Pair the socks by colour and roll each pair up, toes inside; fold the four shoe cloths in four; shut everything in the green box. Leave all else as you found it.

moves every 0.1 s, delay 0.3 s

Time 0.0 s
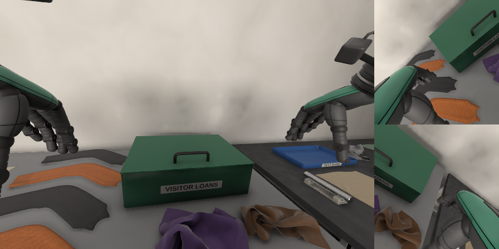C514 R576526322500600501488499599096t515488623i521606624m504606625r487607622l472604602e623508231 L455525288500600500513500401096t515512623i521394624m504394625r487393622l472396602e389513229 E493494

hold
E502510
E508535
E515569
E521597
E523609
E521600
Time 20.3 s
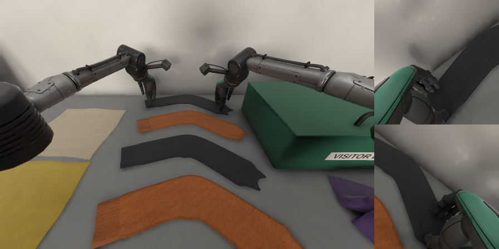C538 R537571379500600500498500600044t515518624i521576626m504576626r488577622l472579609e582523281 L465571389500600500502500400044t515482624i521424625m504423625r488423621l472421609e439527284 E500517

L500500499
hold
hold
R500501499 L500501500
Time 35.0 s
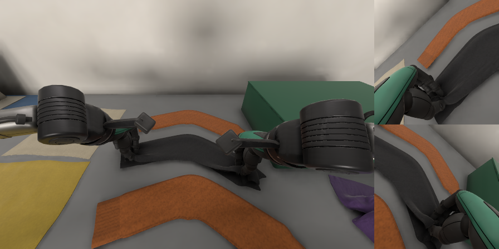C538 R537572301500600500498500600010t515533625i521558626m504558625r487558622l472560609e620519250 L466573312500600500501500400010t516467625i521442625m504442625r487441622l473439609e388523251 E500517

Rt500498500i500503500m500503500r500503500l500503500 Lt500503500m500497500r500497500l500497500
Li500497500
Rl500501500
hold
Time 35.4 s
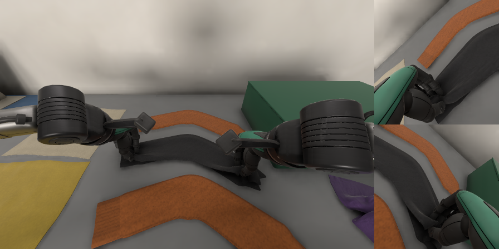C538 R537572301500600500498500600014t515532625i521561626m504561626r487562622l473564609e620519250 L466573312500600500501500400014t515468624i521439625m504439625r487438622l472436609e388523251 E500517

hold
Rt500498500i500501500m500502500r500501500l500501500 Lt500503500i500497500m500497500r500497500l500497500
Rt500497500i500503500m500503500r500503500l500503500
hold
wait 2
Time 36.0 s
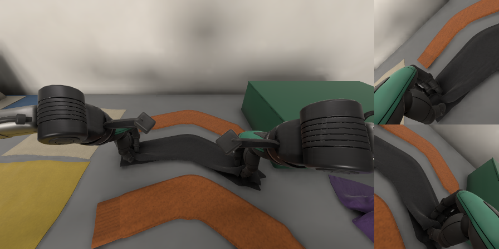C538 R537572301500600500498500600020t515530625i521564626m504564626r487565622l473567609e620519250 L466573312500600500501500400021t515471624i521436625m504435625r487435622l472432609e388523251 E500517

hold
Rt501498500i500501500m500501500r500501500l500501500 Lt500503500i500497500m500497500r500497500l500497500
Rt501497500i500503500m500503500r500503500l500503500
Li500497500
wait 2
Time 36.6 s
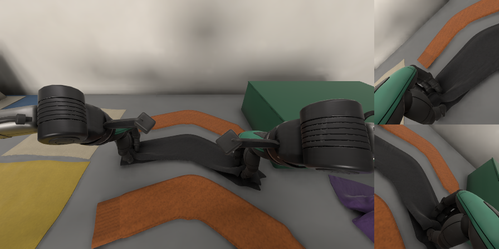C538 R537572301500600500498500600024t515527625i521566626m504566626r487567622l473569609e620519250 L466573312500600500501500400025t515474624i521434625m504433625r487433622l472430609e388523251 E500517

hold
Rt500499500i500501500m500501500r500501500l500501500 Lt500503500i500497500m500497500r500497500l500497500
Rt500497500i500503500m500503500r500503500l500503500
Lm500497500
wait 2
